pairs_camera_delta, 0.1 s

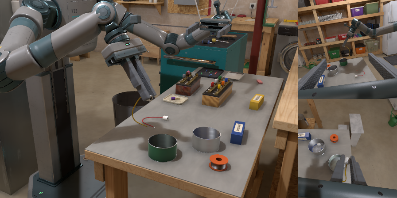R -2 -12 865, 48 87 -6, -61 29 -74, 17. L 228 -278 1277, -51 42 -75, -86 -19 48, 128. Camera 514, 1 -93 -37

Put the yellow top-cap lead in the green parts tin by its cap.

R: position x=+50 y=+4 z=-32 rotation rx=-0.6 ry=+2.6 rz=+0.1 grip=-16 | L: position x=+1 y=+0 z=+0 rotation rx=-0.1 ry=+0.0 rz=+0.0
